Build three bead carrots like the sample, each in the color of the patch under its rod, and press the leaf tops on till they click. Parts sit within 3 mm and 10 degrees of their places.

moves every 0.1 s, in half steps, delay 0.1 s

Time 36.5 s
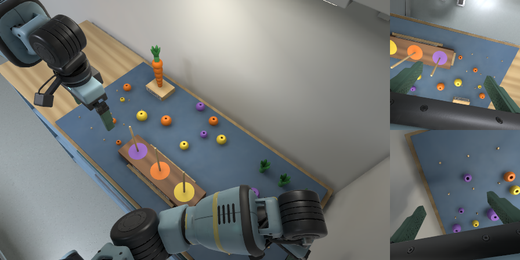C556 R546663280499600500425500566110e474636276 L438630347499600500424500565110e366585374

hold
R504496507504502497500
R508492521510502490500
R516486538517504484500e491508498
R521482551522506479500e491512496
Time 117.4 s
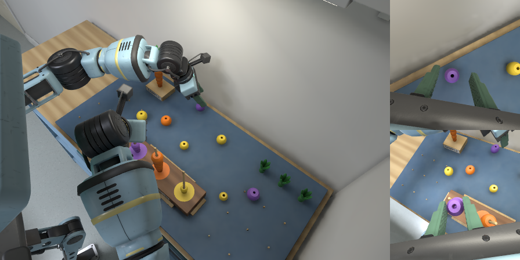C556 R459638345501579561600501498029e484618243 L507674399546589507517499401054e406638395

R484514532 L500544502
R494516511 L500540500
R500520500 L500534498
R502528498e504510497 L500528498
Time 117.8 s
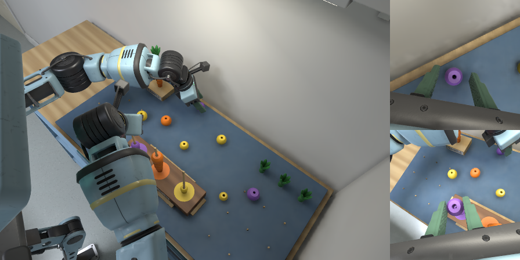C556 R456641351501579561600501498029e482619249 L507683399546589507517499401054e405642396

R502550500e507516493 L500522500
R500570500 L500512502
R500578498
R500576498
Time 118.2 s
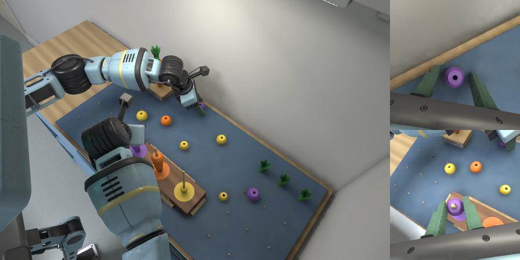C556 R457653351501579561600500498029e484623247 L507687399546589507517499401054e405645397

R500556500 L500500500
R500534500
hold
hold
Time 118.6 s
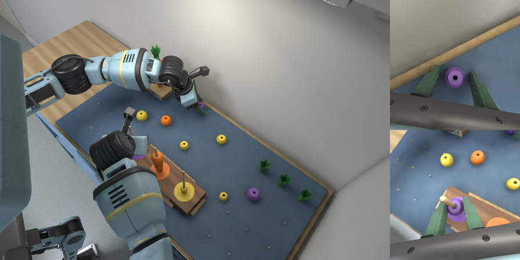C556 R457664351501579561600501498029e486630247 L507687399546589507517499401054e405645397

R500500500498500500500
hold
R500500500
R500500500500500500516 L500500500500500500478
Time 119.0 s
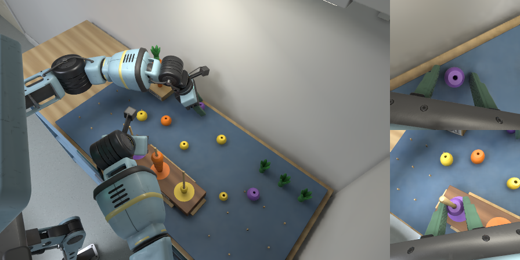C556 R457664351501580560600501498029e486630247 L507687399546589507517499401054e405645397

hold
hold
hold
R500496498 L500496500
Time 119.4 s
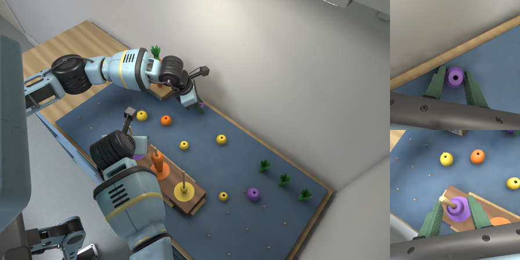C556 R457664351501580560600501498045e485630247 L507687399546589507517499401033e405645397

R499480484500494500500 L500480500
R498458468498488500500 L498462498
R498436449498482500500 L487446486
R503426444496478499500 L474440475
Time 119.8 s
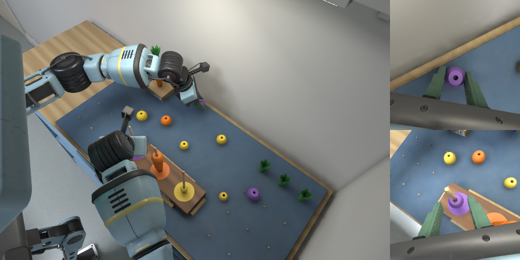C556 R456658346497580560600501504045e486628244 L507681398546589507517499401033e405643397

R532442469494474499500 L464444464
R566470503494474501500 L456454456e468474525
R586500530496476501500 L454460452e472470522
R592518541496476499500 L449462451e473478520
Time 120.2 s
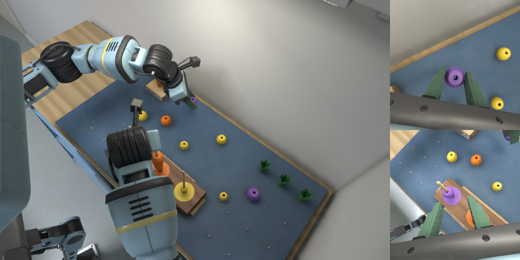C556 R466647341486582556597501523045e486626239 L498670390546588507517500401033e400637401

R595526536495474497500 L449460451e475480517
R597530525495474497500 L449460451
R599532506497476496500 L451460449
R600534488497476496500 L451460449
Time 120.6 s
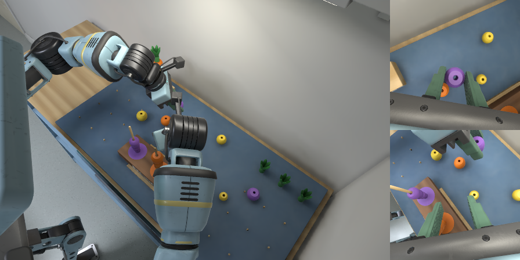C556 R487653348477584549591501541045e485632249 L487661379546588507517500401033e394632405

R595534466497476496500 L451458449
R587532448495476497500 L449460451
R577530429495476497500 L449460451
R567528419497476496500 L451460449
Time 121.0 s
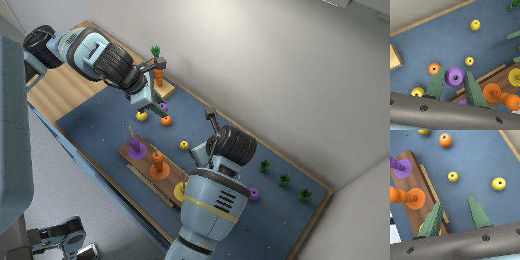C556 R507661339470586542582501557045e484635254 L476652368546588507517499401033e391627406

R562528412497476496500 L451460449
R554530414495476497500 L451462451
R541534430495480497500 L459466459
R529534451497484496500 L469474469
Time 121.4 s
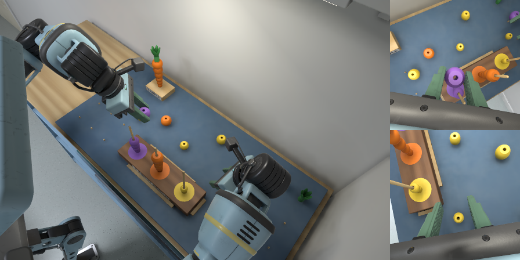C556 R520667320465587534570500571045e486637249 L466643357546588507517499401033e390621405

R515524474 L484486483
L495496495
hold
hold
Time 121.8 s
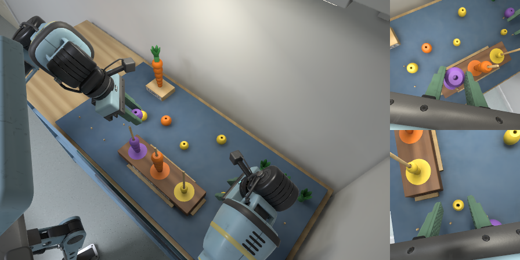C556 R523672315465588532566500575045e487639247 L463640354546589507517499401033e390619404

hold
hold
R500520500500498500491 L480506482
R500538500 L463514469e491490504
R500544498 L473516477e495496503
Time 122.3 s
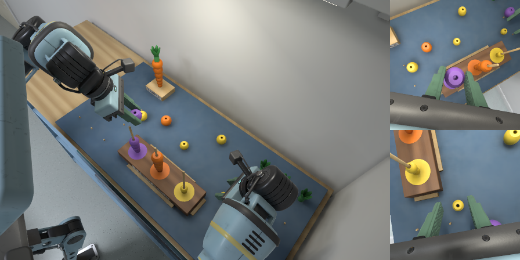C556 R523675316465588531566500575036e487641247 L460641352546589507517499401033e389618405

R500540500 L490516492e500506502
R500538500 L500524498e501512504
R502528500 L500526500
R502518500 L500538500
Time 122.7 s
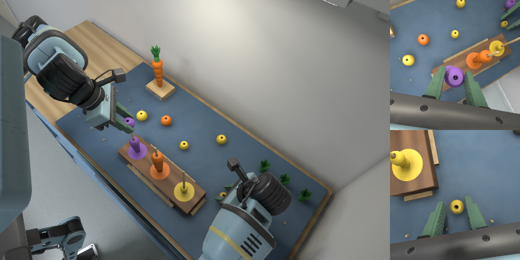C556 R523683316464588531566500575036e487645246 L457645350546589507517499401033e389620405

R500512500 L500550500
L500554500
L500552500
L500540500
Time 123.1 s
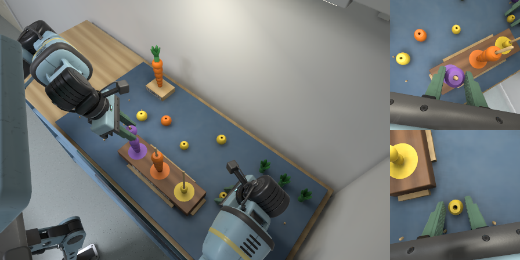C556 R523685316465588531566500575036e487645246 L457656350546589507517499401033e389626407

L500528498
R500500500 L498514500
L500504500
hold
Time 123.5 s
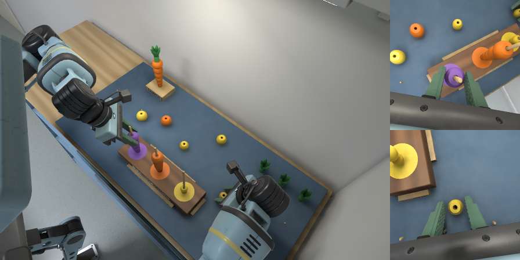C556 R523685316465588531566500575036e487645246 L457661350546589507517499401033e389628408

hold
R500500500500500500488 L500502500500500500517
hold
hold
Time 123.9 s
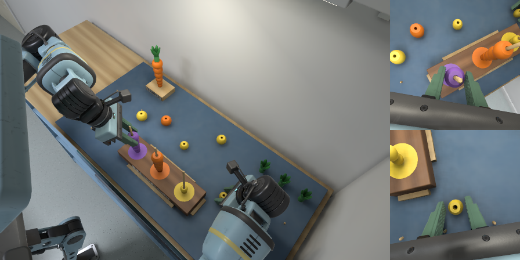C556 R523685316465588531566500575035e487645246 L457661349546589507517499401040e389628408

hold
R500496500 L498494500500502500500
R500478500 L487476498500508500500
R498456500 L485458497500512500500
